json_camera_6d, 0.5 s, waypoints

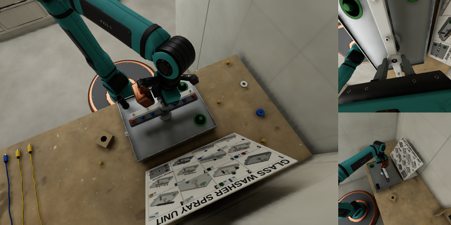R -26 -37 597, -17 44 88, 40 85 -35, 35. Camera 712, -6 -36 -93
{"arm": {"position": [-0.026, -0.037, 0.597], "rotation": [0.901, -0.288, 0.324, 0.397, 0.848, -0.350], "gripper": 0.035}}

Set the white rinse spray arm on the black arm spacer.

{"arm": {"position": [-0.025, -0.029, 0.618], "rotation": [0.902, -0.287, 0.323, 0.396, 0.849, -0.350], "gripper": 0.026}}
